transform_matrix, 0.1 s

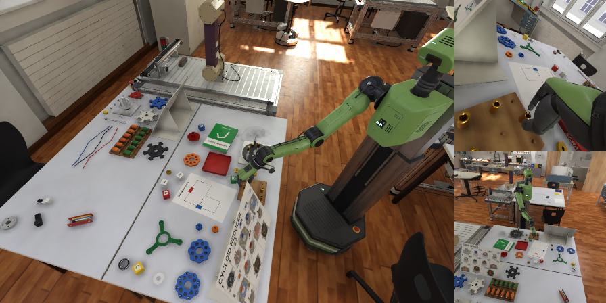R 700 -179 771, 0 0 -100, 100 -6 0, 12, tips 15 28 124, 15 65 125, 6 44 74, -10 40 66. Base. Camera 1090 397 1789, -29 -61 -74, -92 40 3
matrix: 0.060 0.998 0.000 0.700 0.998 -0.060 0.002 -0.179 0.002 0.000 -1.000 0.771; gripper: 0.012; thumb: 0.015 0.028 0.124; index: 0.015 0.065 0.125; middle: 0.006 0.044 0.074; ring: -0.010 0.040 0.066
base: 0.000 0.000 0.000

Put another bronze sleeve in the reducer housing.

matrix: 0.060 0.998 0.008 0.699 0.998 -0.060 0.002 -0.179 0.003 0.007 -1.000 0.763; index: 0.015 0.066 0.125
